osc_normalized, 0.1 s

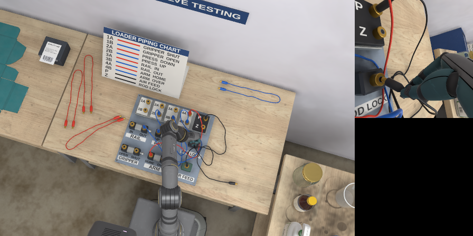R 474 4 101, -28 -17 -94, 51 -86 0, 0, tips 16 36 106, 14 48 107, 6 37 57. Base. Camera 30 -19 1957, 28 7 -96, 29 -96 2

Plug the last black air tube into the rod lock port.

[0.004, -0.002, -0.008, 0.000, 0.000, 0.000, 1.00, 0.000, 0.000, 0.000, 0.000, 0.000, 0.000, 0.000, 0.000, 0.000, 0.000, 0.000, 0.000]
